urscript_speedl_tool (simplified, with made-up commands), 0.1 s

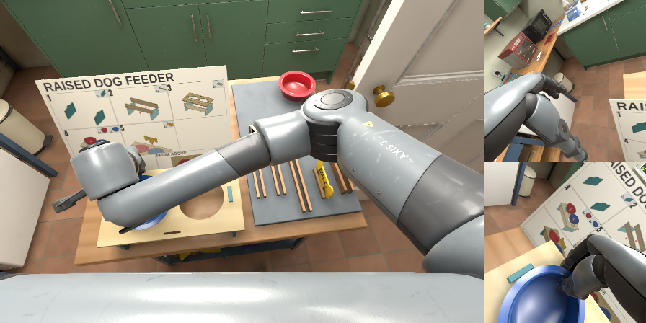R -254 514 242, 7 100 -6, -46 8 88, 1, tips 16 36 123, 24 55 124, 6 53 123, -13 38 59. L -501 292 350, 0 100 0, 70 0 -71, 96, tips 17 13 122, 29 -106 123, 6 -107 125, -18 -107 121. Base. Head 0 60. Camera 625, 0 86 50, 100 0 0

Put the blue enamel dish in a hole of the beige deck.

right: speedl(in_tool([-0.002, 0.004, -0.003, 0.00, 0.00, 0.00]), a=5)
right: rq_move(241)
right: set_thumb([0.000, -0.023, -0.004])
right: set_index([0.005, 0.025, -0.001])
right: set_middle([0.000, 0.030, -0.001])
right: set_ring([0.000, 0.000, 0.000])
left: speedl(in_tool([0.000, 0.000, 0.000, 0.00, 0.00, 0.00]), a=5)
left: rq_move(0)
left: set_thumb([0.000, 0.000, 0.000])
left: set_index([0.000, 0.000, 0.000])
left: set_middle([0.000, 0.000, 0.000])
left: set_ring([0.000, 0.000, 0.000])
set_base([0.000, 0.000, 0.00])
set_head([0.00, 0.00])
